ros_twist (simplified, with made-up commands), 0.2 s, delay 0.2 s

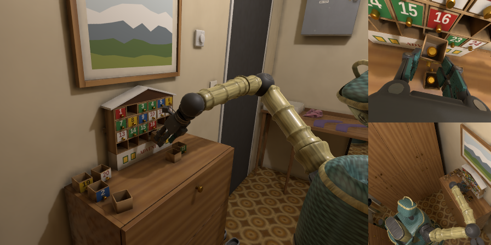R 725 -173 101, 59 -27 -77, -42 -91 -1, 49. Camera 368 634 468, 30 -90 -32, -94 -33 3

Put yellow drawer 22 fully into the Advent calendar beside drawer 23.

twist: {linear: {x: 0.020, y: -0.015, z: 0.000}, angular: {x: 0.04, y: 0.03, z: 0.00}}
gripper: {position: 0.037}
